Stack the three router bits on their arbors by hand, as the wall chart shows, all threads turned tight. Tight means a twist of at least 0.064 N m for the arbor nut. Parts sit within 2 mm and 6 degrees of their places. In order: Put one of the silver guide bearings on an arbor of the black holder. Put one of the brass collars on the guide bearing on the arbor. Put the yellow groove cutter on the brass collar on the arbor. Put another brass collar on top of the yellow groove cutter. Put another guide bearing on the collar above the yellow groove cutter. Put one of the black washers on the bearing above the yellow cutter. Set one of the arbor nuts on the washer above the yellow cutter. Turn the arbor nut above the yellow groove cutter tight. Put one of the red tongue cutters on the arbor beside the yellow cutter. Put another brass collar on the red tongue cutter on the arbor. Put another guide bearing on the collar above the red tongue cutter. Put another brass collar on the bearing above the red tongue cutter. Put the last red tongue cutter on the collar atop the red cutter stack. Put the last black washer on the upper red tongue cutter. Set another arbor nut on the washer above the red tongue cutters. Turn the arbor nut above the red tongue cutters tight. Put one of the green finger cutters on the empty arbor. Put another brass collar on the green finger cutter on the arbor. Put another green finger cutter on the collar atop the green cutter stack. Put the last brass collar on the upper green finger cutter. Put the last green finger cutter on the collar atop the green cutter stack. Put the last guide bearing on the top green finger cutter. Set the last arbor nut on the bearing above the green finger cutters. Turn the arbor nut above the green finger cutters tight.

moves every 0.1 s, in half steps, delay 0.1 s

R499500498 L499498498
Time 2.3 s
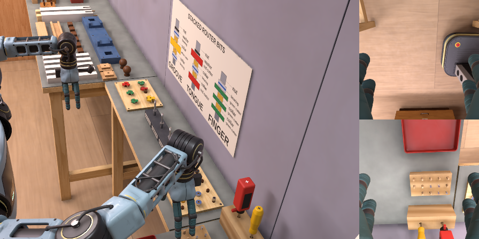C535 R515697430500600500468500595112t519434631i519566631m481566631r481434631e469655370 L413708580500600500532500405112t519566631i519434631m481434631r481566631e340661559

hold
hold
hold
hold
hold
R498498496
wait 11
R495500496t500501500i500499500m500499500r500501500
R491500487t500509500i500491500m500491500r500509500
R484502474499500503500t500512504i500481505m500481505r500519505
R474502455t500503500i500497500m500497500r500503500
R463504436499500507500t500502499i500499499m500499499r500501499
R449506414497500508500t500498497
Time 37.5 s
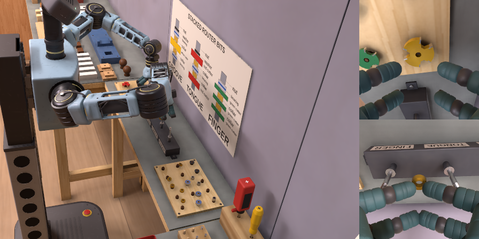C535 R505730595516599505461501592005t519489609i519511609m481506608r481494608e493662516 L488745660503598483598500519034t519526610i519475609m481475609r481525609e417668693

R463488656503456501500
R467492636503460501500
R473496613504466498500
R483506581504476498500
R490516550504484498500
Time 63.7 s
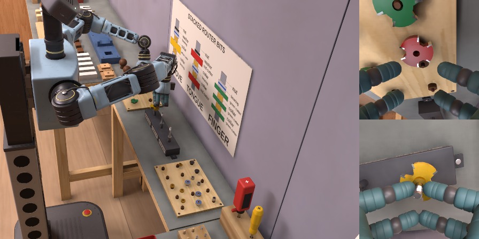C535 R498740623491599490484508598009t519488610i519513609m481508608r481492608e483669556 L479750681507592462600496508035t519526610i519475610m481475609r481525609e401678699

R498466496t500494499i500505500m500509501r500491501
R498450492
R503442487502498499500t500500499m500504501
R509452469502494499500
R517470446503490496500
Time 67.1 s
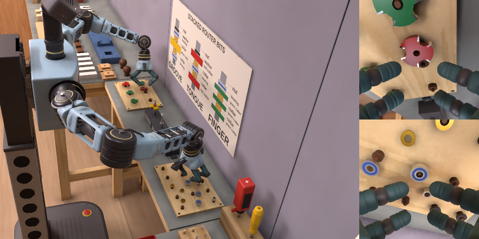C535 R534750524513599511432500574019t519482609i519518609m481517609r481483609e472676467 L479750681507592462600496508035t519526610i519475610m481475609r481525609e401678699

hold
hold
R499512498
R499524498
R499530498
R497524499
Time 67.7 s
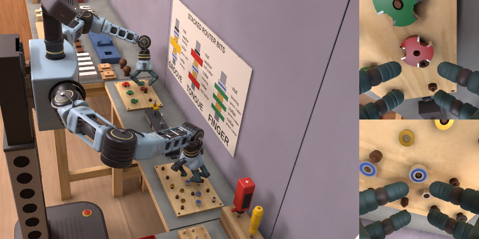C535 R534753524513599511432500574019t519482609i519518609m481517609r481483609e473677468 L479750681507592462600496508035t519526610i519475610m481475609r481525609e401678699

R498514501502500499500
hold
hold
hold
Rt500505500i500495500m500495500r500504500
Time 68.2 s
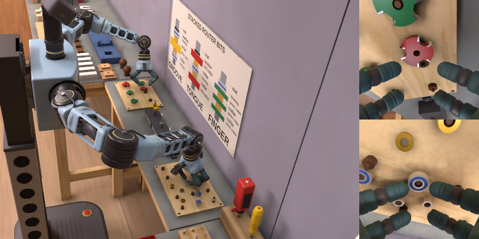C535 R534755524513598512432500574019t519482609i519518609m481517609r481483609e473677468 L479750681507592462600496508035t519526610i519475610m481475609r481525609e401678699

hold
Ri500495500r500504500
Rt500505500i500495500m500495500r500504500
Rt500500501i500500501m500495500r500504500
Rr500504501
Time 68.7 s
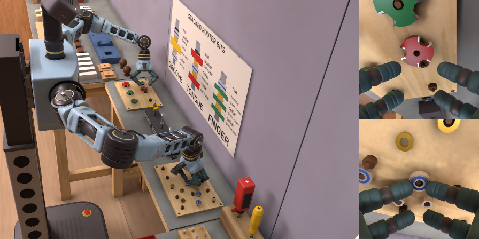C535 R534755524513598512432500574011t519487610i519514610m481510609r481489608e473677468 L479750681507592462600496508035t519526610i519475610m481475609r481525609e401678699

Rt500500499i500500499m500495500r500504500
Rm500495500r500505500
Rr500505500
Rt500501499i500498499m500500499r500501499
Rt500503498i500495497m500498497r500502497
Rt500504497i500493496m500495495r500504495
Rr500505496
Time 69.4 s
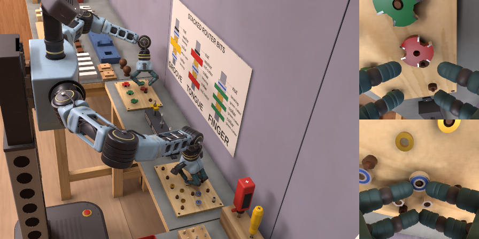C535 R534755524513598512432500574011t519487609i519514609m481506608r481493608e473677468 L479750681507592462600496508035t519526610i519475610m481475609r481525609e401678699

hold
hold
R497490499
R496480502
R492464515
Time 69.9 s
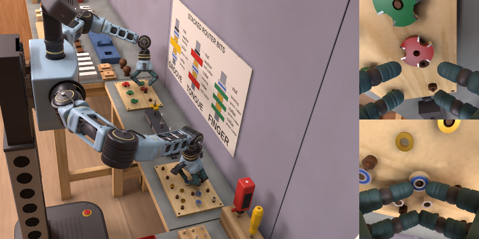C535 R534755524513598512432500574011t519487609i519514609m481505608r481493608e473677468 L479750681507592462600496508035t519526610i519475610m481475609r481525609e401678699

R485454537
R476448566
R466446596
R456444619500502500500e545468553
R451442636e552460566
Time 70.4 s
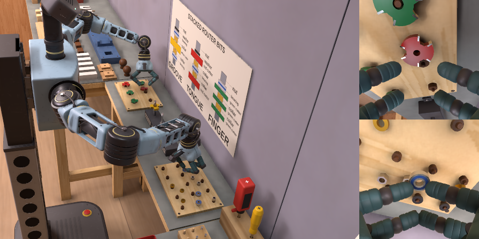C535 R530745536513598512432500574011t519487608i519514609m481505608r481493608e477673472 L479750681507592462600496508035t519526610i519475610m481475609r481525609e401678699

R447440642500502500500e555456580
R447440646e555456593
R445444647e551460604
R444452650501502502500e546460616
R444464653e540468626
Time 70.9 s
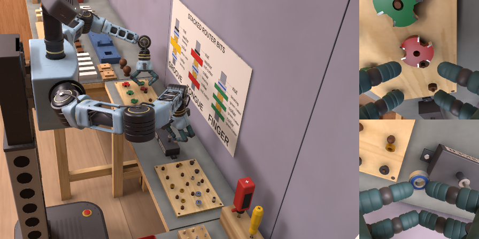C535 R518732570513599511434501575011t519487608i519514609m481505608r481493608e488664492 L479750681507592462600496508035t519526610i519475610m481475609r481525609e401678699

R445478654e532474636
R444488657
R444490657502502499500
R444490653
R446492645e488504639
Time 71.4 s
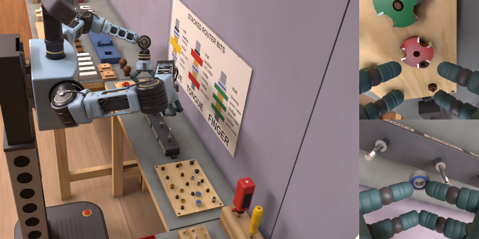C535 R506728604513599510435502576011t519487608i519514609m481505608r481493608e492660523 L479750682507592462600496508035t519526610i519475610m481475609r481525609e401678699

R453494628504500500500e480506623
R460498606e476508602
R473508575
R484516547
R493516522
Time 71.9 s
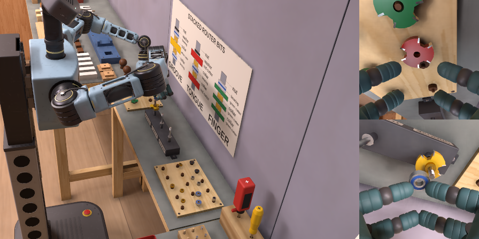C535 R498729625513599510435501576011t519487608i519514609m481505608r481493608e488662544 L479750682507592462600496508035t519526610i519475610m481475609r481525609e401678699

R497508508502502499500
hold
Rt500504498i500492495
hold
hold
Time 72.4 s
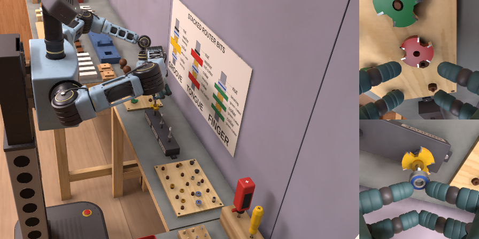C535 R498730627514598511435500576011t519487609i519514609m481505608r481493608e488663545 L479750681507592462600496508035t519526610i519475610m481475609r481525609e401678699

hold
hold
R499498494
hold
hold
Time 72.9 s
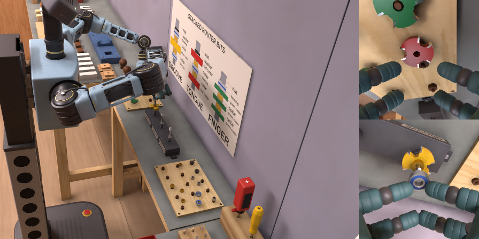C535 R498730626514598511435500576011t519487609i519513609m481505608r481493608e488663544 L479750682507592462600496508035t519526610i519475610m481475609r481525609e401678699

hold
hold
R501504497502500504500
R501510497505500506500
R503514496505510506500
R502514495504520503500
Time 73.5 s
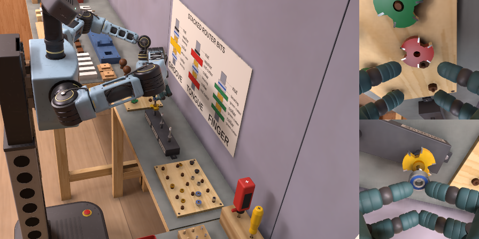C535 R498732626511599513436497577011t519487609i519513609m481505608r481493608e489664544 L479750681507592462600496508035t519526610i519475610m481475609r481525609e401678699

R504512494500526500500
R501510493500526500500
R502508495500518500500
R500508496
hold
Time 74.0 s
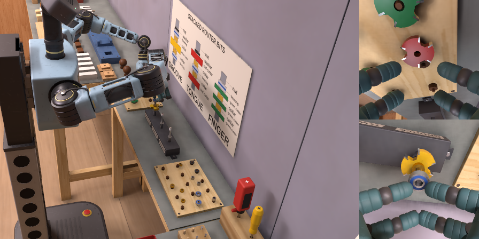C535 R499733626512599511449497586011t519487609i519513609m481505608r481493608e489665544 L478750681507592462600496508035t519526610i519475610m481475609r481525609e401678699

hold
hold
R500512496500512500500t500506497i500491495m500494496r500506496
R501518493500526500500t500510493i500485489m500489490r500511490
R502524490500544500500t500514489i500480483m500484484r500516484e495498512
R503528487501558497500
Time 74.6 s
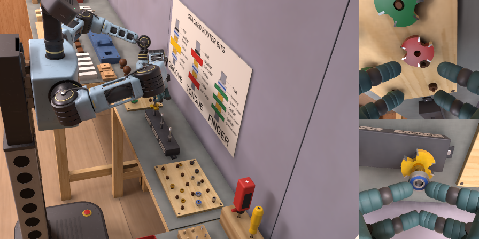C535 R499734625513599509460496592011t519487608i519514608m481504607r481494607e488665545 L478750681507592462600496508035t519526610i519475610m481475609r481525609e401678699

R502528486501566497500
R501526484501570497500r500515486
R501526484499570498500
R498528483499570498500e493502517
R496536484499570498500e492504520
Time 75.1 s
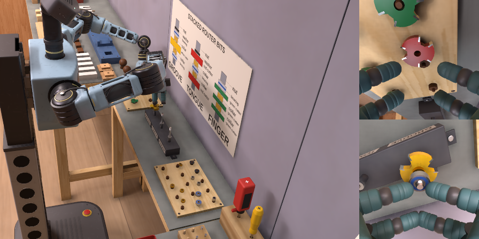C535 R500736622516599502509496600011t519487607i519514608m481504606r481495606e487663547 L478750681507592462600496508035t519526610i519475610m481475609r481525609e401678699

R496546484499570498500
R495542487498562496500
R495530489498552496500
R496512493496536497500
R497498495496524497500
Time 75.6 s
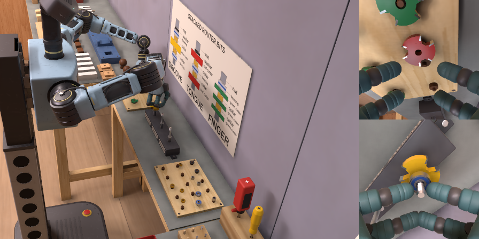C535 R499739620515599496549496587011t519488606i519515607m481504606r481495606e486664549 L478750681507592462600495508035t519526610i519475610m481475609r481525609e401678699

R498494496
hold
hold
hold
hold
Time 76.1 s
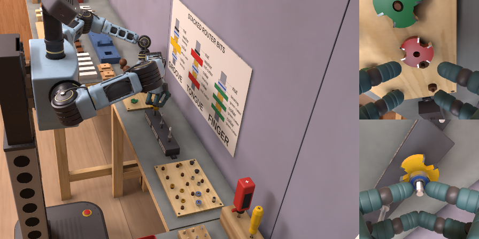C535 R499738620516599494554497584010t519487608i519514609m481504606r481495606e486663549 L479750681507592462600496508035t519526610i519475610m481475609r481525609e401678699

hold
R500498496t500507495i500488492m500492494r500508494
R500496496t500500499i500500499m500499500r500499500
R500494496t500498500i500502500m500502500r500498500
R500490496t500495500i500505500m500504499r500496499
R498480496i500505500m500506499r500495499
R498468496t500498501i500502500m500510501r500492501
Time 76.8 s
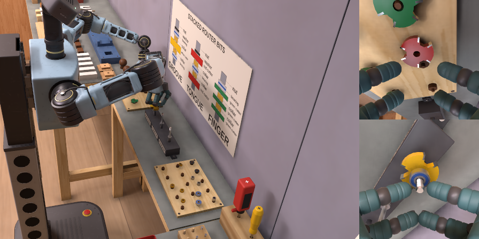C535 R499736619516598494554497584018t519483608i519517609m481508607r481490607e486662549 L479750681507592462600496508035t519526610i519475610m481475609r481525609e401678699

R501456493500496500500m500509502r500493502e496478493
R508452485500492500500t500500501r500495502e499474480
R520464465500480500500e508478460
R535482441498468501500m500502501r500498501e519488441
R551498415498456501500e528496414
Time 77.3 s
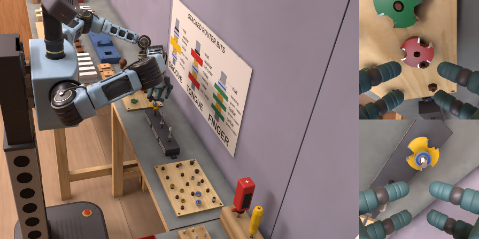C535 R502729615517598495545496589019t519483609i519518609m481517609r481483609e487657542 L478750682507592462600496508035t519526610i519475610m481475609r481525609e401678699

R562506398498444501500e529502395
R570508383498436501500e525506382
R573510375497430499500
R575514371497428499500
R574520372497428499500
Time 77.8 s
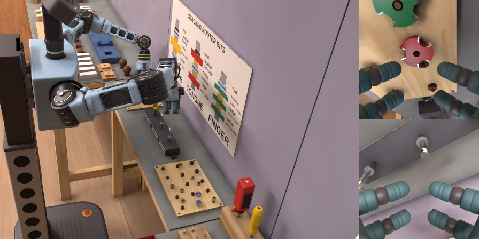C535 R517730591517598503500497600019t519483609i519518609m481517609r481483609e492659516 L479750681507592462600496508035t519526610i519475610m481475609r481525609e401678699

R572534373496430500500e494536388
R569550377497432499500e488536403
R565560381496434497500
R558566389496438497500
R549562403496446497500
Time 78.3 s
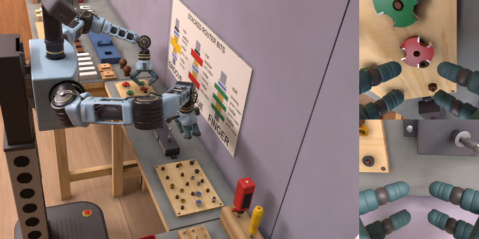C535 R532741566515598509452499588019t519483609i519518609m481517609r481483609e490667495 L479750681507592462600496508035t519526610i519475610m481475609r481525609e401678699

R541556418499456498500
R530548440499468498500
R519540459499480498500
R508526480499488498500
R503512492
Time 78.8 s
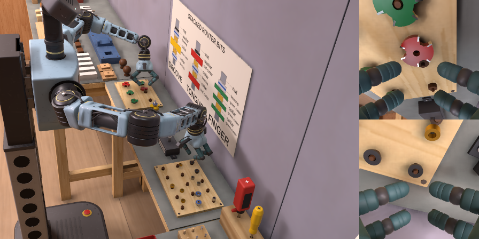C535 R538751553513598512433500574019t519483609i519517609m481517609r481483609e488673488 L479750681507592462600496508035t519526610i519475610m481475609r481525609e401678699

hold
hold
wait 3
R496498502
hold
hold
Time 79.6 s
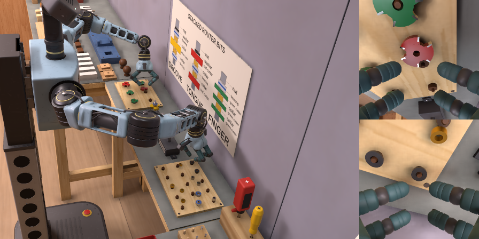C535 R538751554513598512432500573019t519483609i519517609m481517609r481483609e488674488 L479750681507592462600496508035t519526610i519475610m481475609r481525609e401678699

hold
hold
R499512498t500501499i500498499m500498499r500502499
R499524498t500503498i500495497m500495497r500505497
R499528498t500501499i500498499m500498499r500502499e505504511
R499524498t500503499i500496498m500496498r500504498
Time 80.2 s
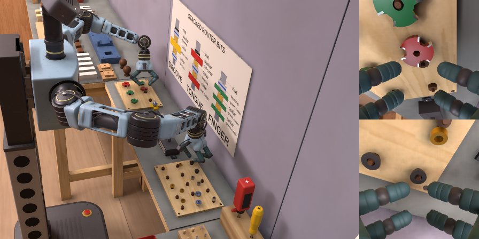C535 R538755554513598512432500573014t519485608i519515607m481514607r481486607e488675489 L479750681507592462600496508035t519526610i519475610m481475609r481525609e401678699

R499514498t500499501i500502502m500502502r500498502
Ri500502502r500498502
hold
Ri500501501
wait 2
Rt500505500i500495500m500495500r500505500
hold
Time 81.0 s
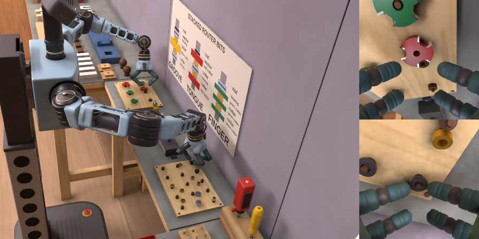C535 R539756554513598512432500573016t519484609i519516609m481516609r481484609e488675489 L479750681507592462600496508035t519526610i519475610m481475609r481525609e401678699

Ri500495500m500495500r500505500
Rt500505500i500501500m500495500r500505500
Rt500499500i500501500m500495500r500505500
Rt500499500m500495500r500505500
Rt500499500m500495500r500505500
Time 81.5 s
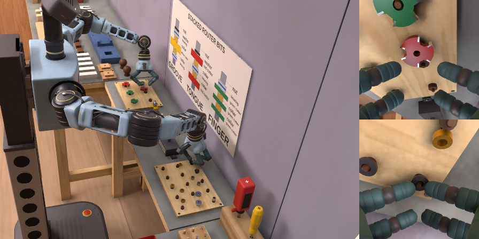C535 R539756553513598512432500573009t519488609i519513609m481508609r481492609e488675489 L479750681507592462600496508035t519526610i519475610m481475609r481525609e401678699

Rt500503499i500498499m500499499r500501499
Rt500504498i500496498m500498497r500502497
Rm500499497r500501497
Rm500498498r500502498
hold
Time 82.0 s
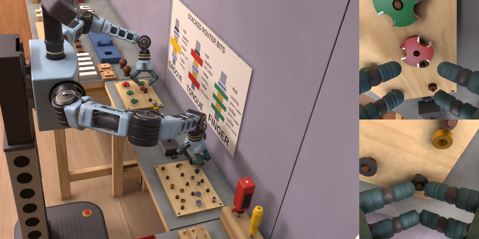C535 R539756553513598512432500573008t519489609i519513609m481507608r481493608e488675489 L479750681507592462600496508035t519526610i519475610m481475609r481525609e401678699

hold
R498492501
R496482502i500495498
R492464511
R484448522t500504498
R474436545500502500500i500495497m500497498r500502498
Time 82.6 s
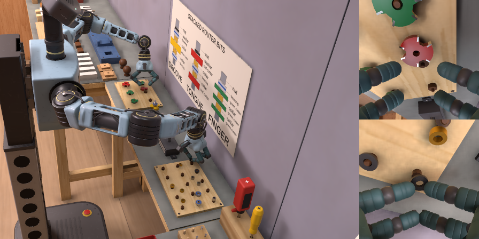C535 R538752555513598512432500573008t519489609i519513610m481507608r481493608e488673489 L479750681507592462600496508035t519526610i519475610m481475609r481525609e401678699

R462428567
R449420589e513460547
R442416602e515456560
R434426613500502500500i500494495e515456573
R429440620m500497498r500503498e517468586
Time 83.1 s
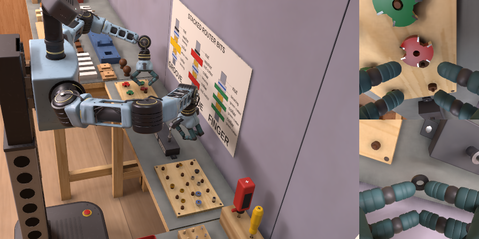C535 R528735574513598511433500574008t519489609i519513610m481506608r481493608e490665498 L479750681507592462600496508035t519526610i519475610m481475609r481525609e401678699

R425462626t500504498i500493495r500504498e515474600
R424478631t500505497i500492494m500496497r500504497e512482611
R423488634501502502500e506488616
R423490634e498494623
R425490629e490496620
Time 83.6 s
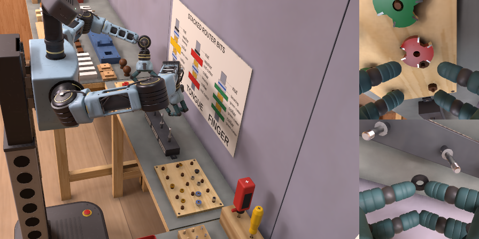C535 R512730602513599510434501575008t519489609i519513609m481506607r481494607e492660522 L479750681507592462600496508035t519526610i519475610m481475609r481525609e401678699

R427492621502502499500
R437494604
R450498586
R466506560
R478516536
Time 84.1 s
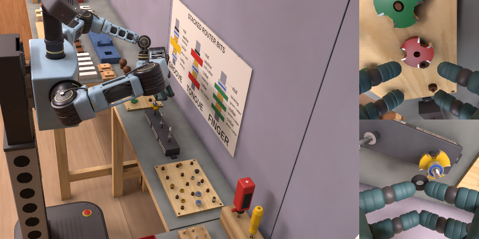C535 R499729624513599510435501576008t519489609i519513609m481506607r481494607e488661543 L479750682507592462600496508035t519526610i519475610m481475609r481525609e401678699

R489516517
hold
hold
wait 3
R500498496
R499500494
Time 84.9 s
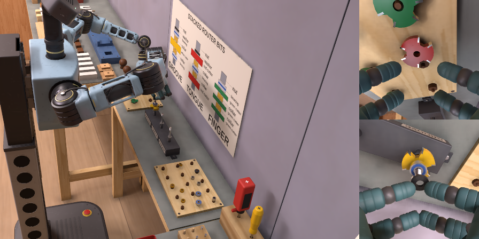C535 R498731627514598511435501576008t519489609i519513609m481506607r481494607e488663545 L479750681507592462600496508035t519526610i519475610m481475609r481525609e401678699

hold
hold
hold
R498502496501500502500
R500508496502502504500
R502512495502512504500
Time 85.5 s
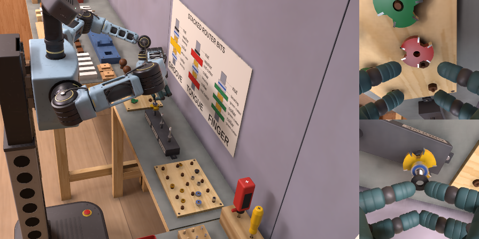C535 R498732626513599511435500576008t519489609i519513609m481506607r481494607e488663544 L479750682507592462600496508035t519526610i519475610m481475609r481525609e401678699

R503514492502522504500e499502503
R501514493503526501500
R501510493502526499500
hold
R500502496500510500500
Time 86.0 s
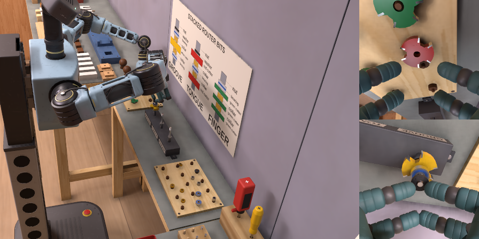C535 R499735625513599510447498585008t519489609i519513609m481506607r481494607e488663545 L479750682507592462600496508035t519526610i519475610m481475609r481525609e401678699

hold
hold
hold
R500504496500514500500
R501508493500532500500
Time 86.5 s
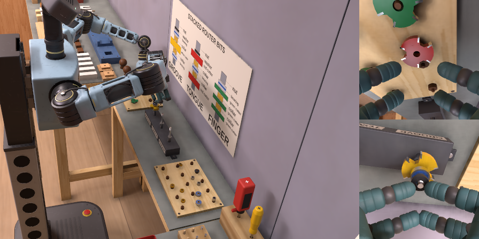C535 R499735625514599510451498587008t519489609i519513609m481506607r481494607e488663545 L479750681507592462600496508035t519526610i519475610m481475609r481525609e401678699

R501510488500554500500
R502510486500568500500e492494515
R502508486502570499500
R500504487500562500500
R499500489500542500500
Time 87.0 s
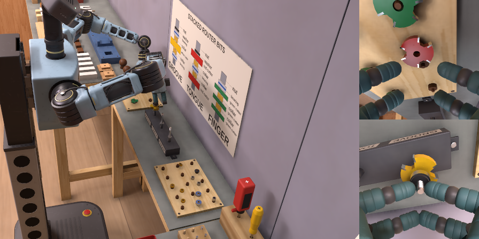C535 R499737623516599503493498600008t519489609i519513609m481506607r481494607e487662547 L479750682507592462600496508035t519526610i519475610m481475609r481525609e401678699

hold
hold
hold
hold
Rt500502499i500496498m500498499r500502499
R498498496t500499500i500500499m500499500r500499500
